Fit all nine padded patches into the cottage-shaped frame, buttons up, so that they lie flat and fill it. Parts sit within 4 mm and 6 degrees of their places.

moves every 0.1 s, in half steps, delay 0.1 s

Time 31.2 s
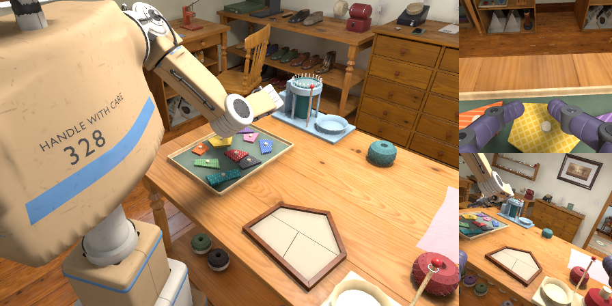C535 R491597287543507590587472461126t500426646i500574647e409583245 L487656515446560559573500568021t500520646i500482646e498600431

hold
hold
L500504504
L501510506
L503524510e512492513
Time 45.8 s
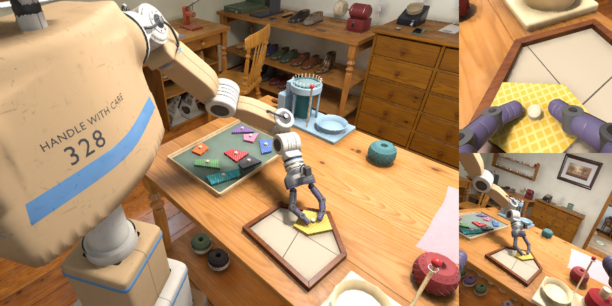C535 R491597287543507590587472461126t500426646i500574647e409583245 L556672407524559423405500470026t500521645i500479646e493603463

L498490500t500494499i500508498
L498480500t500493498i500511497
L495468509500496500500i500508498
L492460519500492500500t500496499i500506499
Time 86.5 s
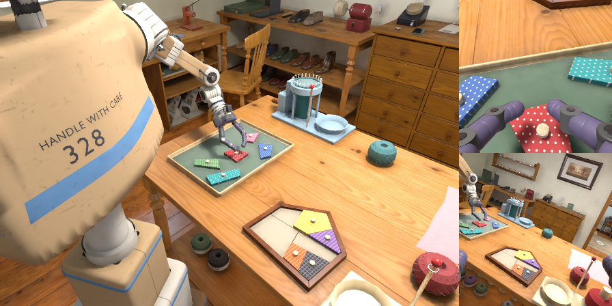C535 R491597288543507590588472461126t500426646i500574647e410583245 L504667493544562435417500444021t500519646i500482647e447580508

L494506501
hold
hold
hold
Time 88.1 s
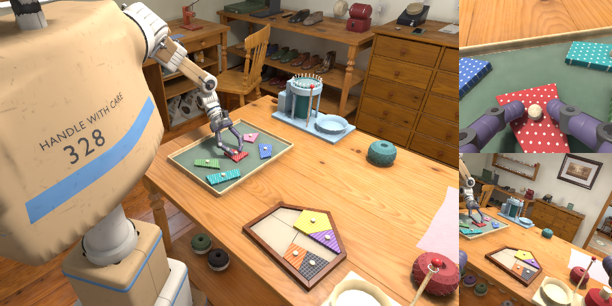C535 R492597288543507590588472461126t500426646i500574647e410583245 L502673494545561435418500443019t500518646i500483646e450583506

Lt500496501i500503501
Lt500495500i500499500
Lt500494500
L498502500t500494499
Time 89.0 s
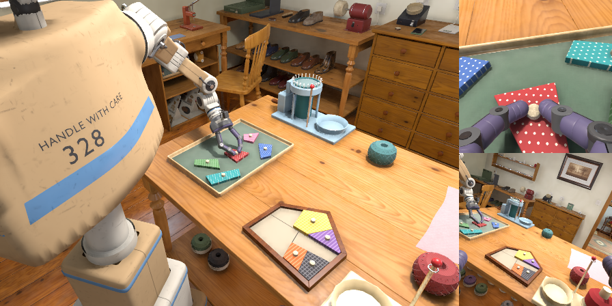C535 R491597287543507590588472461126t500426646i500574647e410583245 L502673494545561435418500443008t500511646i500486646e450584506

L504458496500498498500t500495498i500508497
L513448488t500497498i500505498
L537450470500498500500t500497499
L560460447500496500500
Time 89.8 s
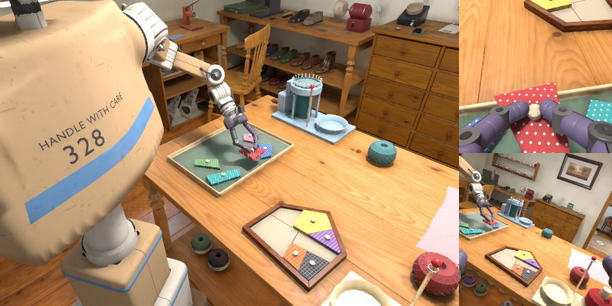C535 R492597287543507590588472461126t500426646i500574647e410583245 L518661479547562437420500440009t500512646i500486646e443584506

L558496389500494500500t500494497i500508497
L549496384500494500500t500493497i500509497e516546466
L539498381500494498500i500510496
L529496386500494498500
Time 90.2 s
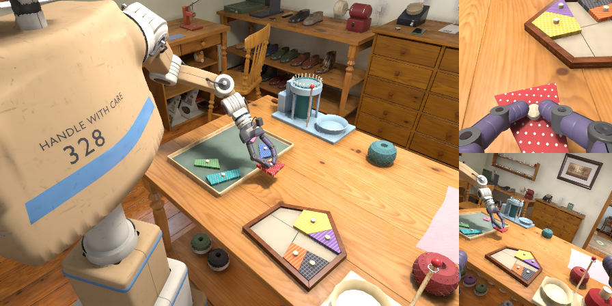C535 R491597287543507590587472461126t500426646i500574647e410583245 L531661456549562439422500437008t500511646i500486647e447594499

L521496389500494500500
L516498391500494500500
L509504400
L504508409500496500500
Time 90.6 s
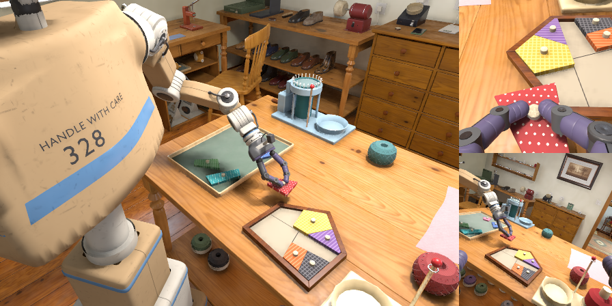C535 R491597287543507590587472461126t500426646i500574647e410583245 L537661432552562441425500434008t500511646i500486646e449604489

L500520426500496500500
L498526446
L499524474500498500500
L499516492t500495498i500509497
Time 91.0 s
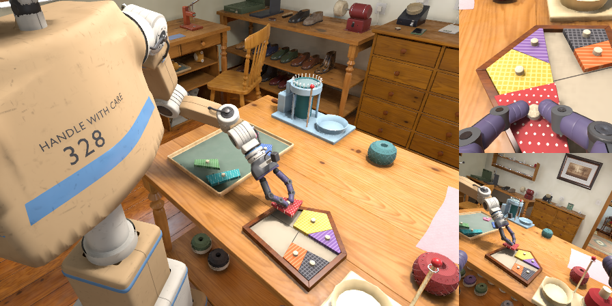C535 R491597287543507590587472461126t500426646i500574647e409583245 L538665416554562442427500432008t500511646i500486646e450611479

Lt500497499i500506498
Lt500498499i500505498
hold
Lt500497499
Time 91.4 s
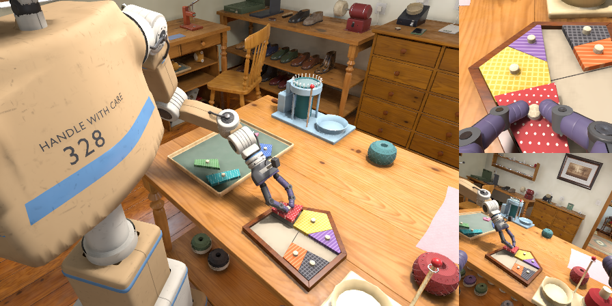C535 R491597287543507590587472461126t500426646i500574647e409583245 L538667415554562443427500432009t500512646i500486646e450612477

hold
hold
L498498502
L498498504
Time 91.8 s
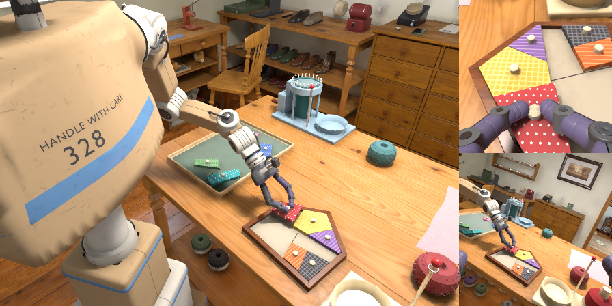C535 R491597287543507590587472461126t500426646i500574647e409583245 L538667415554562443427500432009t500512646i500487646e450612477

hold
hold
hold
L498500500
L498502500500504500500
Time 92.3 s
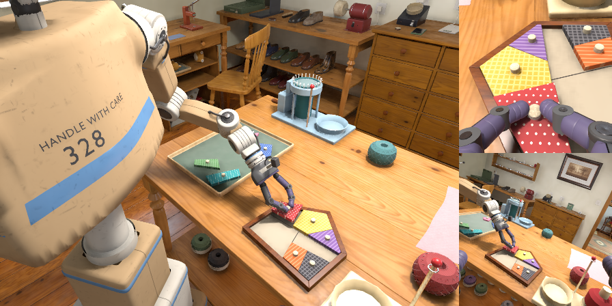C535 R491597287543507590587472461126t500426646i500574647e409583245 L538668415554562443427500432009t500512646i500487646e450612477

L498504500500506500500
L498506502
L500508502
L500508502
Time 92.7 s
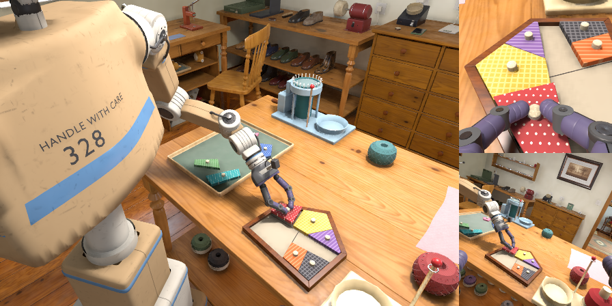C535 R491597287543507590588472461126t500426646i500574647e409583245 L538669415552562441425500434009t500512646i500487646e451612477

L500506504
L502506504
L505506506
L502506504
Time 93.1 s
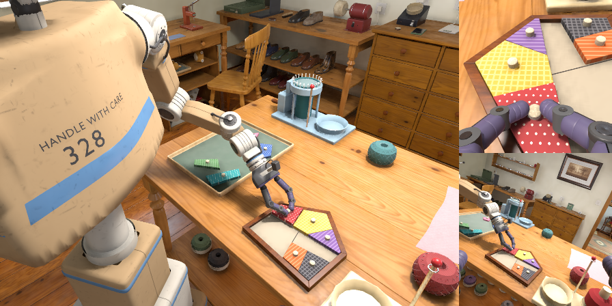C535 R491597287543507590587472461126t500426646i500574647e409583245 L539671415552562441425500434009t500512646i500487646e452612477

L500504502
L498502502
hold
hold
Lt500497499i500503499
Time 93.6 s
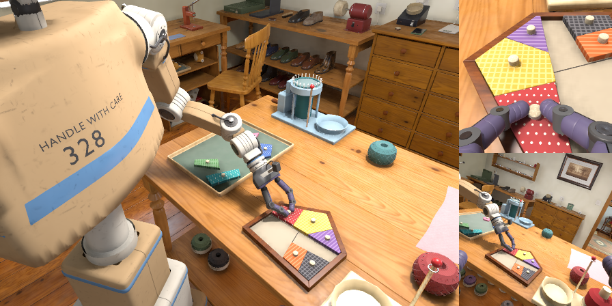C535 R491597287543507590587472461126t500426646i500574647e409583245 L539672416552562441425500434010t500513647i500486646e453613476

L498498502t500499500i500501500
Lt500502500i500498500
Lt500504500i500496500
Lt500505500i500495500
Li500497500
Lt500504500i500499500
hold
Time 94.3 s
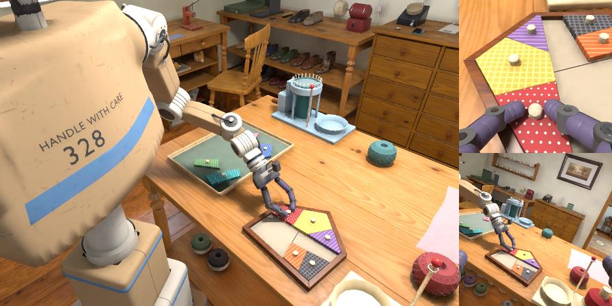C535 R491597287543507590587472461126t500426646i500574647e409583245 L539672416552562441425500433018t500517646i500482646e453613476

hold
hold
L498492500
L498482502
L498472504t500501500
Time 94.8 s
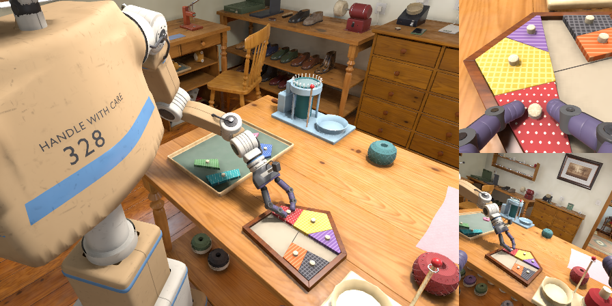C535 R491597287543507590588472461126t500426646i500574647e409583245 L539672416552562441425500434020t500519646i500482646e452612476

L493466511500502500500
L489466523500506500500
L479476541500510500500i500499500
L470486558500512498500t500499500
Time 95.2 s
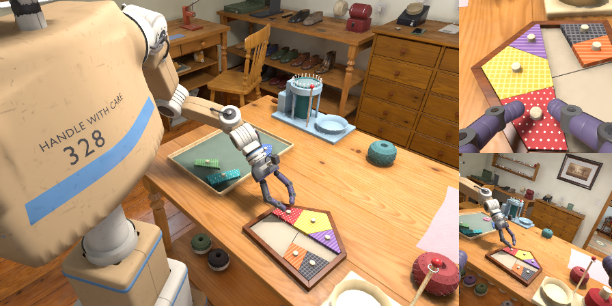C535 R491597287543507590588472461126t500426646i500574647e409583245 L538666418551562441424500435021t500520646i500482646e451610480

L467494566498512498500
L464498571498514500500
L460498573500516500500
L459498577500516500500
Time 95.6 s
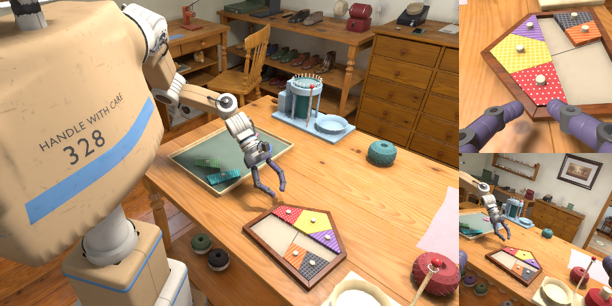C535 R491597287543507590588472461126t500426646i500574647e409583245 L531664431546562436419500442021t500519646i500481646e448603490

L455500580500514500500
L449500584500514500500
L445498585500514500500
L438498592500514500500
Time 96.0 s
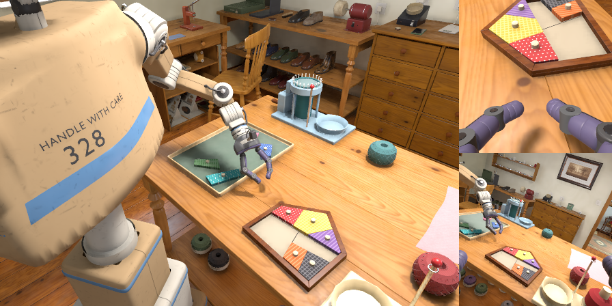C535 R491597287543507590588472461126t500426646i500574647e410583245 L521664447539562432413500451021t500519646i500481646e445594499

L432498588500514500500
L423498587500514500500
L411500585500516502500
L404500577500516500500
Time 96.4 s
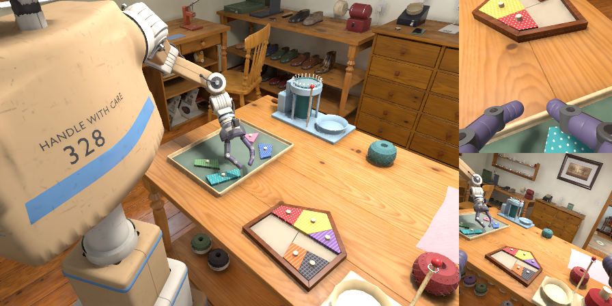C535 R491597287543507590588472461126t500426646i500574647e410583245 L507664465532562428409501459021t500519646i500481646e443584506

L397500566500514500500
L397504552500514500500
L407514535500512500500
L426520523500510500500
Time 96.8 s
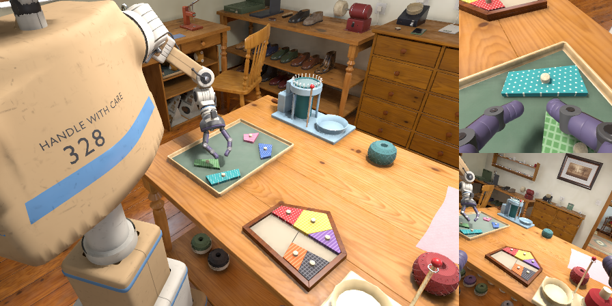C535 R491597288543507590588472461126t500426646i500574647e410583245 L486665479525562426405501469021t500519646i500481646e440576510

L457518509500506502500
L480512502
hold
L498500500
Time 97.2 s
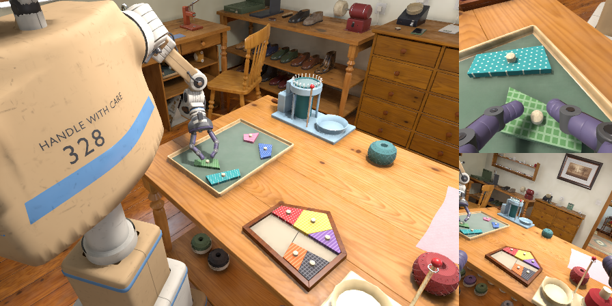C535 R491597288543507590588472461126t500426646i500574647e410583245 L476669482521562424404500473021t500519646i500481646e441576509

hold
hold
L498498500
hold
L498498498
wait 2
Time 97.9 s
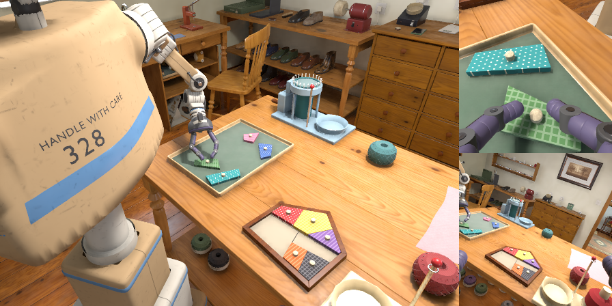C535 R492597288543507590588472461126t500426646i500574647e410583245 L476669482521562425404500474021t500519646i500481646e441576509

hold
L498506500
L498514500
L498516500
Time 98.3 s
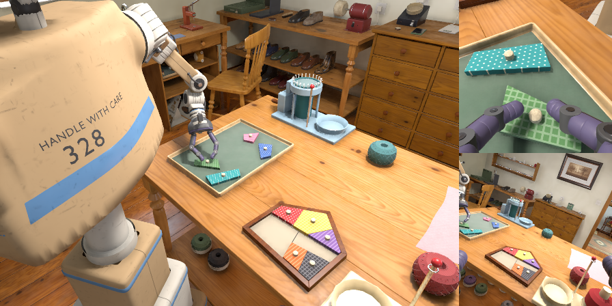C535 R491597287543507590588472461126t500426646i500574647e410583245 L476670482521562424404500474021t500519646i500481646e441577509

L498512500
L498508500t500496499i500505499
L498506500t500495500i500504500
L498504500t500495500i500504500
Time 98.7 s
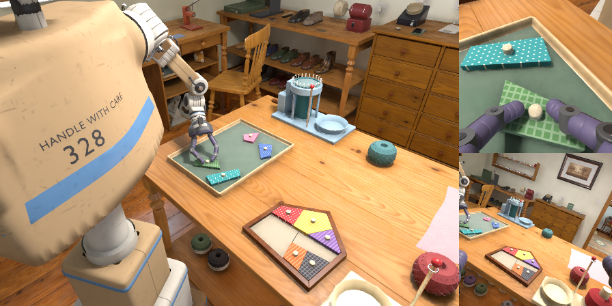C535 R491597288543507590588472461126t500426646i500574647e410583245 L476673482521562424404500474018t500517646i500483646e443579508

L498502500t500496500i500504500
Lt500495500i500504500
Lt500495500i500499500
Lt500495500i500499500
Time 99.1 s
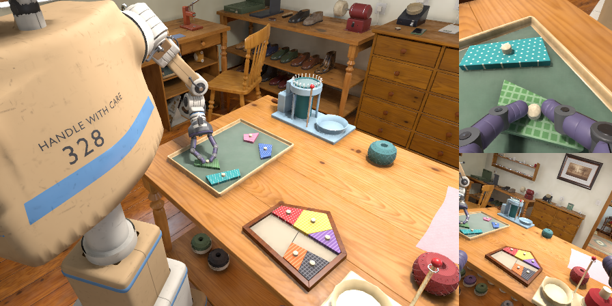C535 R491597287543507590588472461126t500426646i500574647e410583245 L476673482521562424404500474011t500513646i500485647e444579508

Lt500497500
Lt500497499i500507498
Lt500495497i500513496
hold
L500500500t500494497
L498490500i500510497
L500476500i500509497
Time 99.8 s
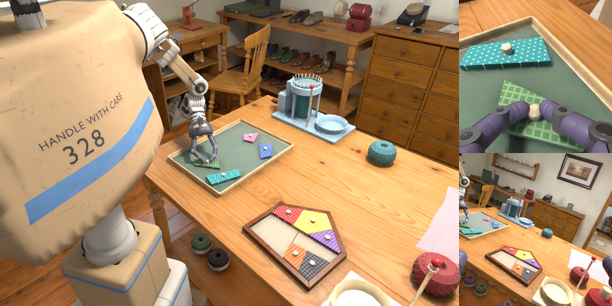C535 R491597287543507590588472461126t500426646i500574647e410583245 L476673482520562424404500474008t500512646i500487646e444579508

L504458500t500494498i500508497
L515448494500496498500t500496499i500505498e474462515
L542452483498490498500i500504498e472480503
L569462468498486500500i500505498e475508491
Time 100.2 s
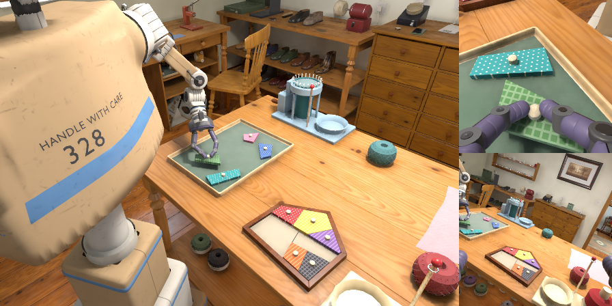C535 R491597288543507590588472461126t500426646i500574647e410583245 L477666482521563425404500473008t500512646i500487647e439574510

L587478450500482500500i500505498
L593490431500480498500
L589496415498478498500
L583496402500476498500
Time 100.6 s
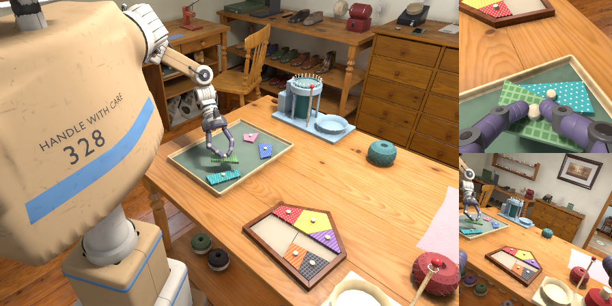C535 R492597287543507590588472461126t500426646i500574647e410583245 L494661472530563428408500462009t500512646i500486647e435579507

L571496395500478500500t500495498i500507497
L560496390500478500500i500508497e496552462
L548496388500478500500t500494498i500509497
L536496391500478498500t500493497i500510496
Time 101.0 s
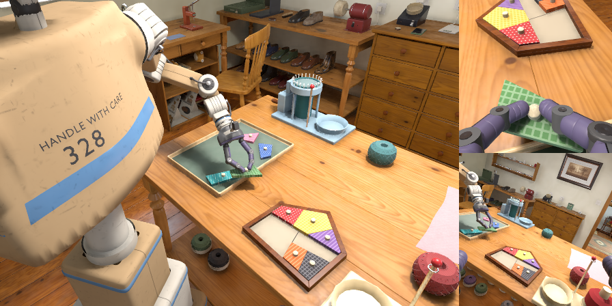C535 R491597287543507590587472461126t500426646i500574647e410583245 L511661451541562433415500448008t500512646i500486646e434591499

L526498396500478498500
L521498401500478500500
L516498410500478500500
L512498414500480498500
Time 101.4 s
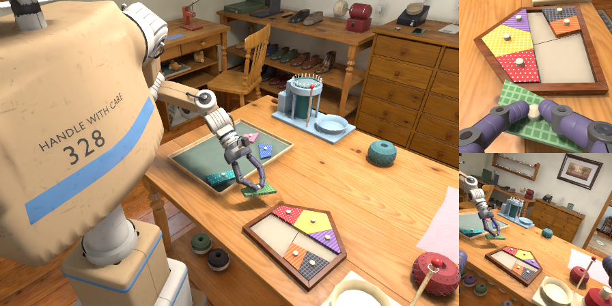C535 R491597287543507590587472461126t500426646i500574647e410583245 L518661429551562441424500435008t500511646i500487646e432603487

L511502420500480498500
L510510428500480500500
L506520445500482500500
L504528461500486500500
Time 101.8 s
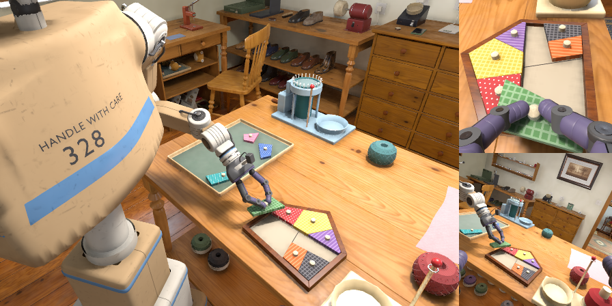C535 R491597287543507590587472461126t500426646i500574647e410583245 L522662412559562449435500424008t500511646i500487646e428612470

L500526480
L500516496
L498506502t500495498i500508497
Lt500497499i500505499
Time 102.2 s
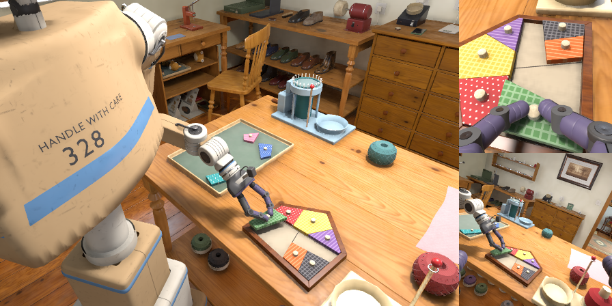C535 R491597287543507590587472461126t500426646i500574647e410583245 L522667407562562453439500421008t500511646i500487646e426615462

hold
hold
hold
hold
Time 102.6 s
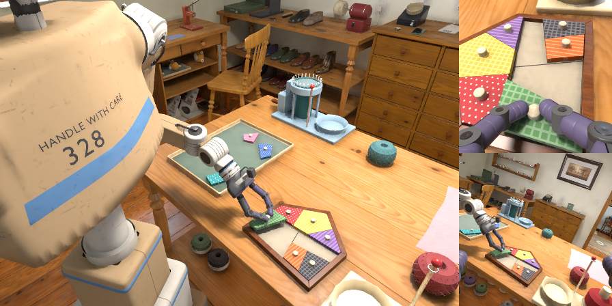C535 R491597287543507590587472461126t500426646i500574647e410583245 L522668407562562453439500421009t500511646i500486647e426615462

L500496504
hold
L500498504
hold
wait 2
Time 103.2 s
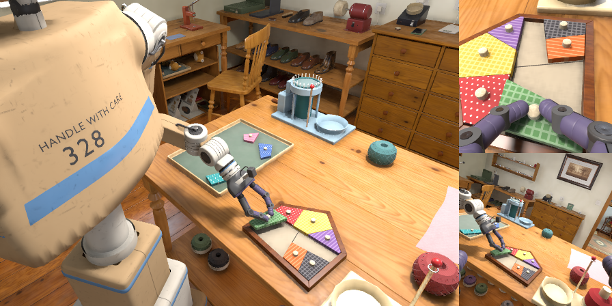C535 R491597287543507590587472461126t500426646i500574647e410583245 L523668407562562453439500421009t500511646i500486647e426615462

L498498500500494500500
L498500500500488500500
L496504500
L496508500500496500500
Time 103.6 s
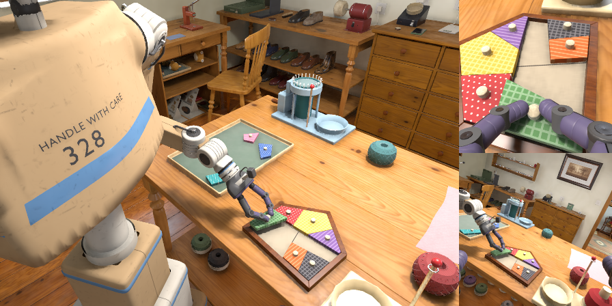C535 R491597287543507590587472461126t500426646i500574647e410583245 L523668407565562456443500418009t500511646i500486647e425615459

L498510502
L500510504
L498508504
L499506506
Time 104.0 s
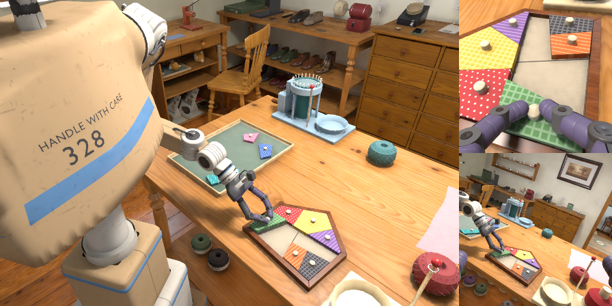C535 R491597287543507590587472461126t500426646i500574647e410583245 L522670407565562456444500417009t500511646i500486647e424615458

L498506504
L500506504
hold
L498500504
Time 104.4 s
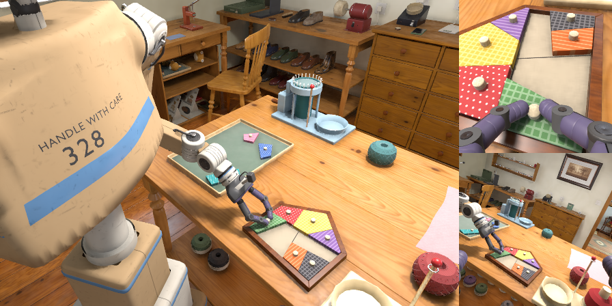C535 R491597287543507590587472461126t500426646i500574647e410583245 L523672407565562456444500417009t500512646i500486647e425615458

hold
hold
Lt500498499i500503499
Lt500499500i500499500
L498498502t500502500i500498500
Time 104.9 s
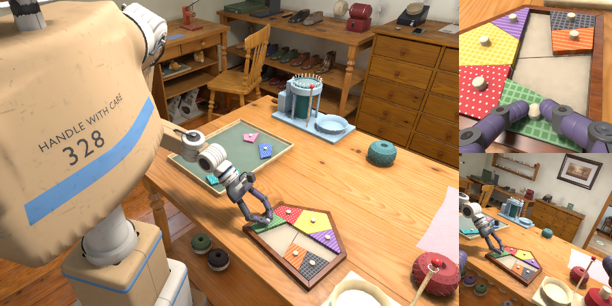C535 R491597287543507590587472461126t500426646i500574647e410583245 L522672407565562456444500417009t500512646i500486647e425615458

Lt500504500i500495500
Lt500507500i500494500
Lt500507500i500497500
Lt500506500
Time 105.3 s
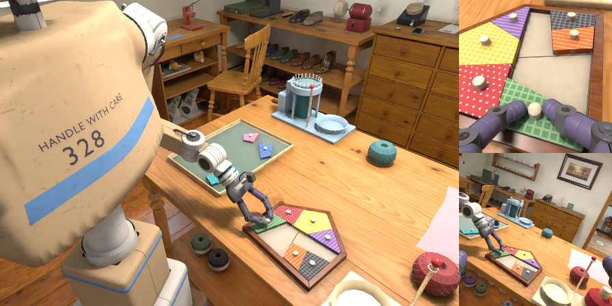C535 R491597287543507590587472461126t500426646i500574647e410583245 L522672408565562456444500417017t500516646i500482647e425615458

Lt500504499
Lt500501499
Lt500498500
L500490502
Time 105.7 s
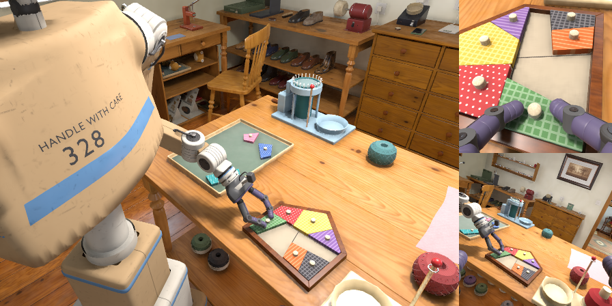C535 R491597287543507590587472461126t500426646i500574647e410583245 L522672407565562456444500417024t500522646i500481647e425615458

L498480502
L503472508
L510464519
L523468540
